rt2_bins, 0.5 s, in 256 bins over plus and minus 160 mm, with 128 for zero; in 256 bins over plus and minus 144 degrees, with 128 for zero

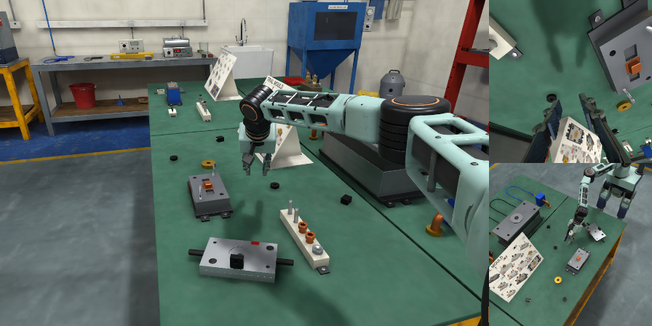R 822 -45 111, 50 -15 -85, 30 96 1, 37. Base. Camera -19 217 552, 87 -23 -43, -26 -97 0

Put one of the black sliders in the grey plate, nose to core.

0 94 22 125 129 131 108 186 128 128 128
